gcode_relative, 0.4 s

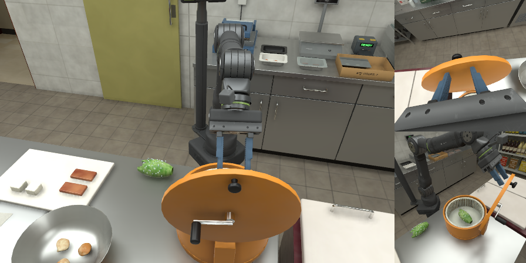R 562 -380 498, 57 -41 -71, -58 -81 0, 48. Camera 924 -699 951, -68 42 -60, 53 85 0

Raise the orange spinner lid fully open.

G91 G1 X-58.0 Y41.3 Z6.0 A-0.1 B-0.1 C0.0 S110.0
